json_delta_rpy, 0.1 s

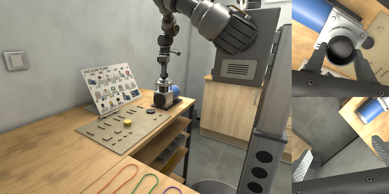R 338 -303 532, 0 0 -100, 53 85 1, 110. L 476 -46 228, 0 0 -100, -27 96 0, 48. Base. Camera -9 886 444, 53 -78 -34, -83 -56 0

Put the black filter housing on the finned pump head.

{"left": {"grip": 0.58}}
